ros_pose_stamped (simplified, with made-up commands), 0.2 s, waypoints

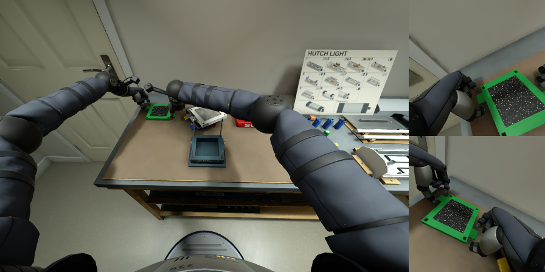R 670 158 34, 1 26 -97, 100 -2 0, 22, tips 15 21 124, 15 73 125, 6 43 74, -10 40 66, -21 40 59. L 736 305 34, -1 -26 -96, -100 3 0, 22, tips 15 -21 124, 15 -73 126, 6 -43 75, -10 -40 66, -21 -39 59. Base. Head 0 48. Camera 129 0 466, 67 0 -74, 0 -100 0
right_pose: {position: {x: 0.6702, y: 0.1581, z: 0.0338}, orientation: {x: -0.708, y: -0.694, z: -0.094, w: 0.092}}
right_gripper: {position: 0.0224}
right_thumb: {thumb_x: 0.0149, thumb_y: 0.0207, thumb_z: 0.1245}
right_index: {index_x: 0.0151, index_y: 0.0728, index_z: 0.1253}
right_middle: {middle_x: 0.0063, middle_y: 0.0434, middle_z: 0.0739}
right_ring: {ring_x: -0.0096, ring_y: 0.0404, ring_z: 0.0659}
right_little: {little_x: -0.0214, little_y: 0.0396, little_z: 0.0592}
left_pose: {position: {x: 0.7360, y: 0.3049, z: 0.0335}, orientation: {x: 0.692, y: -0.710, z: 0.093, w: 0.094}}
left_gripper: {position: 0.0223}
left_thumb: {thumb_x: 0.0147, thumb_y: -0.0206, thumb_z: 0.1239}
left_index: {index_x: 0.0151, index_y: -0.0729, index_z: 0.1255}
left_middle: {middle_x: 0.0059, middle_y: -0.0431, middle_z: 0.0746}
left_ring: {ring_x: -0.0097, ring_y: -0.0404, ring_z: 0.0660}
left_little: {little_x: -0.0215, little_y: -0.0387, little_z: 0.0593}
base: {forward: 0.0000, left: 0.0000, turn_left: 0.000}
head: {pan: -0.002, tilt: 0.837}

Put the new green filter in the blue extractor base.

right_pose: {position: {x: 0.6709, y: 0.1610, z: 0.0233}, orientation: {x: -0.708, y: -0.694, z: -0.094, w: 0.091}}
right_gripper: {position: 0.0227}
right_thumb: {thumb_x: 0.0150, thumb_y: 0.0205, thumb_z: 0.1245}
right_index: {index_x: 0.0151, index_y: 0.0725, index_z: 0.1253}
right_middle: {middle_x: 0.0066, middle_y: 0.0430, middle_z: 0.0735}
right_little: {little_x: -0.0213, little_y: 0.0396, little_z: 0.0593}
left_pose: {position: {x: 0.7368, y: 0.3027, z: 0.0243}, orientation: {x: 0.691, y: -0.710, z: 0.093, w: 0.094}}
left_thumb: {thumb_x: 0.0148, thumb_y: -0.0206, thumb_z: 0.1239}
left_index: {index_x: 0.0149, index_y: -0.0726, index_z: 0.1255}
left_middle: {middle_x: 0.0058, middle_y: -0.0431, middle_z: 0.0746}
left_ring: {ring_x: -0.0097, ring_y: -0.0405, ring_z: 0.0655}
left_little: {little_x: -0.0213, little_y: -0.0387, little_z: 0.0593}
